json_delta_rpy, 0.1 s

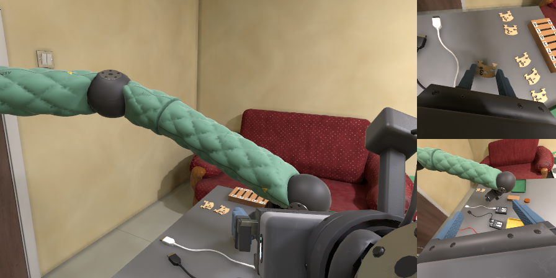R 856 -185 257, 25 90 -35, 96 -27 -2, 110. L 936 105 41, -25 63 -74, 93 38 0, 45. Camera 699 -405 412, 24 94 -24, 97 -24 3

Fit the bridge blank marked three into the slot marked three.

{"left": {"position": {"x": -0.4, "y": 0.3, "z": 1.2}, "grip": 0.38}}
